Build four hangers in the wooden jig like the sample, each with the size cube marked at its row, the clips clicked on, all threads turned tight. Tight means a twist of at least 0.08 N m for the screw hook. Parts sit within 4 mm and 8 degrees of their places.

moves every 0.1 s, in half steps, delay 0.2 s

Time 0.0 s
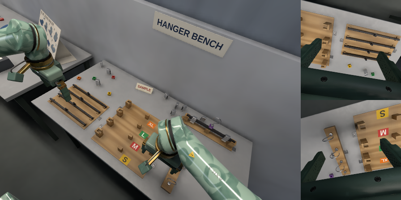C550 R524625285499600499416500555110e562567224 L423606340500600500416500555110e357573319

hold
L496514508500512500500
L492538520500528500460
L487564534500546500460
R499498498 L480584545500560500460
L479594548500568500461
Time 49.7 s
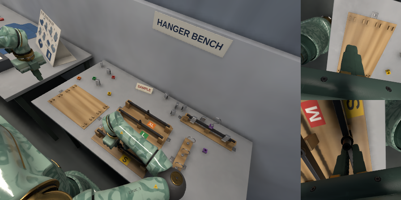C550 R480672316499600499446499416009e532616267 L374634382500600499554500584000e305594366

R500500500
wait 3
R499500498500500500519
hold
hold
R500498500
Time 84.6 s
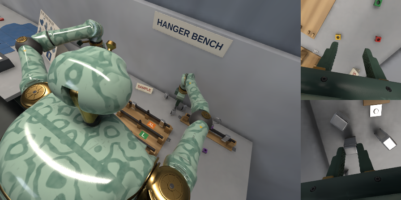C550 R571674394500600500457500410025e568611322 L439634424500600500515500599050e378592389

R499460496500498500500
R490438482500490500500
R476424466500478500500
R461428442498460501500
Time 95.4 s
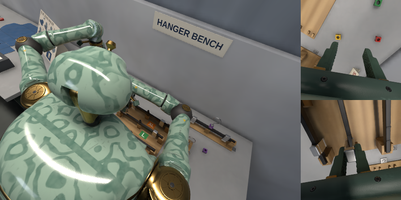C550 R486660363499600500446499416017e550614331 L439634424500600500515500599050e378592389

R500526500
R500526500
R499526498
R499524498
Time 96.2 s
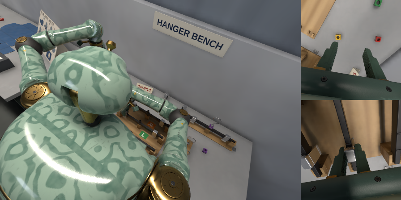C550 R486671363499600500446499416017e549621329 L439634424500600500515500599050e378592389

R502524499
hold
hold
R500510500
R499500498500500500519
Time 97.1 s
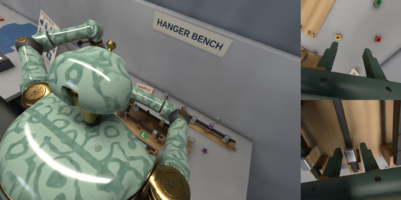C550 R486671363499600500446499416036e549621329 L439634424500600500515500599050e378592389

R500470500 L493506528506480500500
R502444499 L485514556515460499492
R521430499500504500500 L479518575520446495500
R545428501500508500506 L478520584523438492500
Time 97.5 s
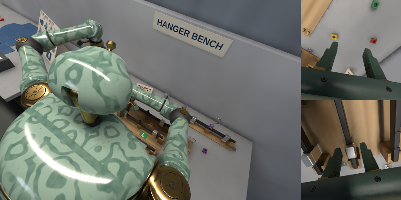C550 R486665363499600500446499416036e550617330 L438636430500600505500495600042e378593389

R573436504500514500500 L477520586524436490500
R593444506500518500500 L477522586523436488500
R604452507498518501500 L476524589523436486500
R608458507497520499500 L476524589523436481500
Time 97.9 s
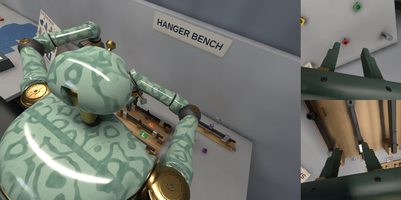C550 R500651364499600500438500422042e561608327 L433641449501598520454482587042e379595390

R613464508499520498500 L477526588524438479500
R613468508499520498500 L477528588524440477500
R612472506499520498500 L477532588525440474500
R613472508500522500500 L477536586524440473500
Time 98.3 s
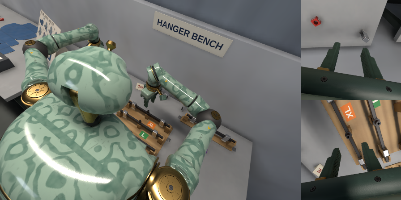C550 R524643366499600500427499432042e575602317 L428647468502593536418480554042e382598392

R613474508500522500500 L476542582524444471500
R613476508499520498500 L480546577522450471500
R608480505499518498500 L485546556516464478500
R599482506499518498500 L490542533510480486500
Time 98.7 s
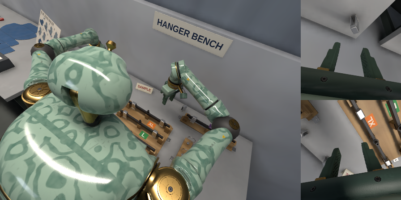C550 R549637368499600500417499444042e585597307 L423656486502586551401494513042e387603394

R582486504499516498500 L496524514506492494500
R558488503499512498500
R530494500
hold
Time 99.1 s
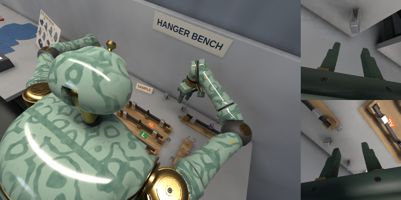C550 R567634369499600499411499454042e588594302 L422662490502583555400500504042e390606395

R500498500502500499500
hold
L499502498
R499500498 L497522499502502499500
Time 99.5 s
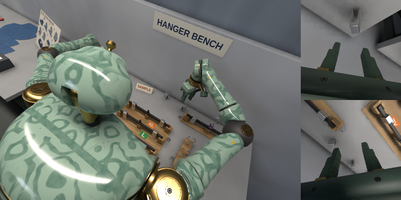C550 R568634369499600500411499454042e589594302 L422662490502583555400500504042e390606395

L497544499502506499500
L497554499
L501554497e511514502
Re499506503 L501544497
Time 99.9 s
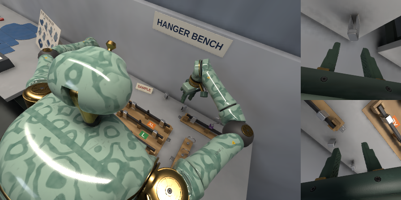C550 R568634369500600500411499454042e589594302 L422670490504583556400500507042e390609395

L499530498
L499516498
L500504500
hold
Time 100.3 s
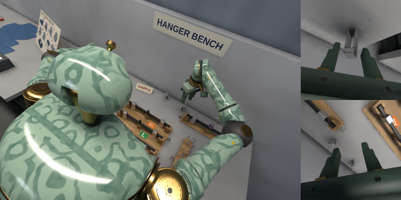C550 R568634369500600500411499454042e589595302 L422677490504583556400500507042e392611395

hold
L499498498500500500460
L499498498500500500460
L499498498500500500460
hold
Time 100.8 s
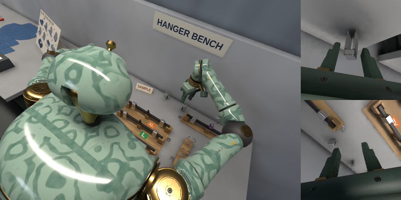C550 R568634369500600500411499454042e589595302 L422677490504583556400500507025e392611395

hold
hold
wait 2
R490510531508500504500 L500480500
R477522567515500507500 L501456497498502501500
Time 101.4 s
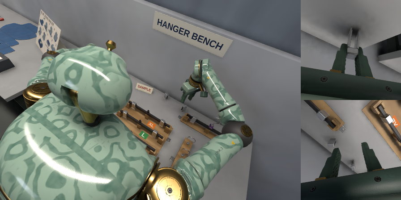C550 R568634369500600500411499454042e589595302 L422677490504583556400500507017e392611395

R467534596520500510500 L508434491498508505500
R463542612525500512500 L518418479496518512500
R462550617528500514500 L534412459491534522500
R463556614528500514500 L548414443485548531500
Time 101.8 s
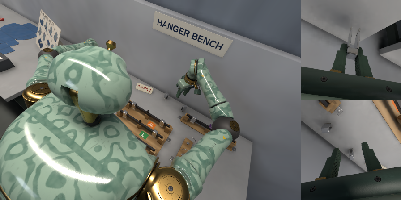C550 R562641388492599513411499454042e581602312 L424664488504584554401496514017e388606395

R464562605527500512500 L558426434482558534500
R469566593525500511500 L561436430480562534500
R478562565517500507500 L562446428481564532500e515468507
R489554536510500503500 L564452427480566528500
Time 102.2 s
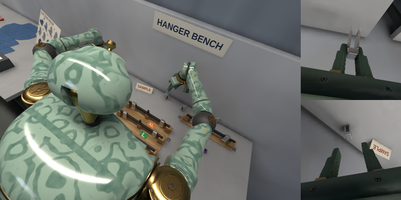C550 R555654410483594530411499454042e567612322 L435648475503590543418478552017e388600395

R497532516507500502500 L563456425479568526500
R498510505 L564460427479568524500
L564462427480570522500
L564464427481570519500
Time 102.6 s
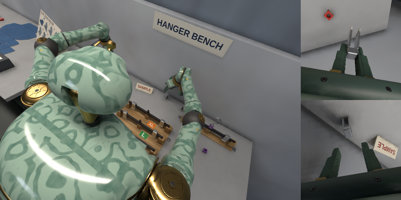C550 R553662415481592534411499454042e562616324 L449639459502596528458475587017e393594397

L561468426481570517500
L561470426479572513500
L562470428479572512500
L561472430480570509500
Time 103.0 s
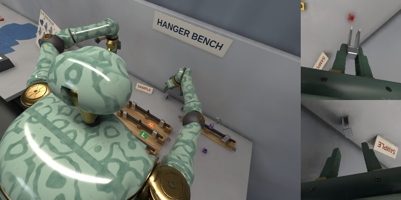C550 R553662415481592535411499454042e563616324 L462632444501599514510486598017e400590399

L553478439483560506500
L541484452486546503500
L522490471492526501500
L507496489
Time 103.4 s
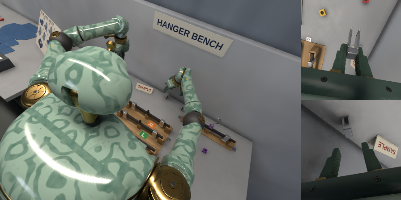C550 R553662415481592535411499454042e563616324 L473627431499600501553499585017e409587401

hold
hold
R489502480
R477506464500502500500
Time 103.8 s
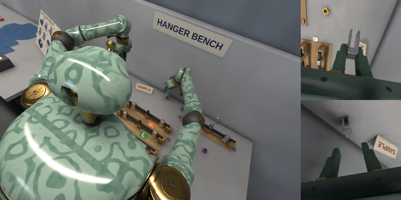C550 R553662415481592535411499454042e563616324 L474627430500600500556500583017e410587401

R484514472
R498522494500502500500
R513524521500502500500
R520522533500502500500
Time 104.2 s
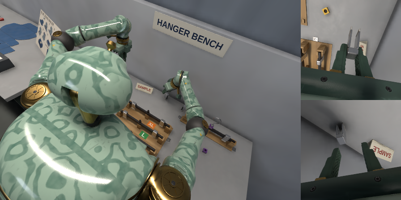C550 R550665411482592535411500455042e567621320 L474627430500600500556500583017e410587401

R514534523
R506546506
R502544499
R500530500
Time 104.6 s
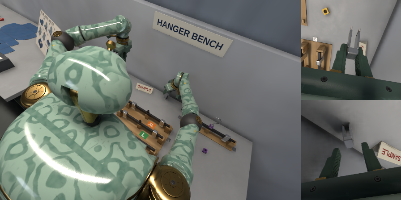C550 R553673415482592535410499456042e560621324 L474627430500600500556500583017e410587401

R498516501
R500504500
hold
hold
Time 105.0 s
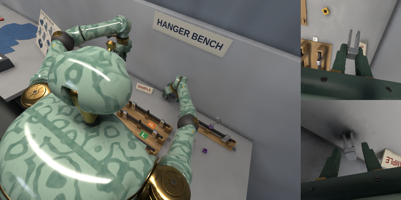C550 R553677416482592535410499456042e559623324 L474627430500600500556500583017e410587401

R499498498500500500460
R499498498500500500460
R499498498500500500463
hold
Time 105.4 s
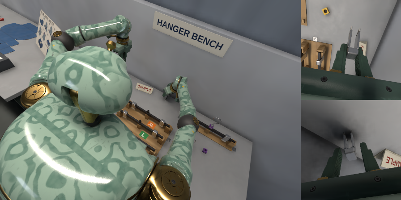C550 R553677415482592535410499456017e559623324 L474627430500600500556500583017e410587401

R500496500 L504500494499500498500
R500480500 L521504474498500494500
R499458496 L540512450494500489500
R501434485499498498500 L557518427491500486500
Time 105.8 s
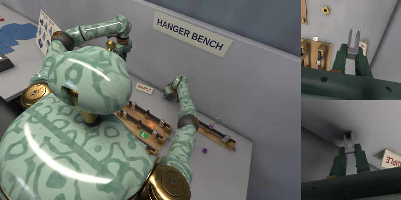C550 R553676416482592535410499456017e559622324 L476627428501600499556500583017e410588401

R502416468497494497500 L569522413488500483500
R506410443494490494500 L575522404487500481500
R506414418490486491500 L576522402487500479500
R508424400490484489500 L577522404487498479500
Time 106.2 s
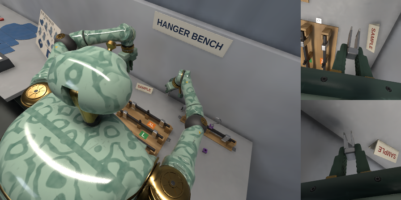C550 R554659409484593533412502453017e569617320 L490632411513599492555500583017e413591402

R509432391488482489500 L579522403487500479500
R510440387486480490500 L579522403487500479500
R509446385483478489500e550464443 L577522404487500479500
R510450380483478489500 L575522404487500479500
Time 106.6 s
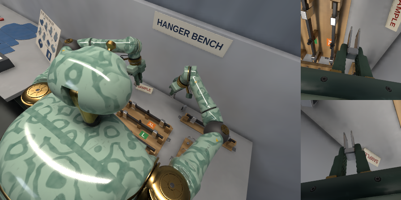C550 R556644387489596524419505442017e584609307 L506637390527595483555500584017e420598402

R510454380486478490500 L575522404487500481500
R511456378484476491500 L574522407487498481500
R510460376484476491500 L568520415488498483500
R508464381484478491500 L554514431490500484500
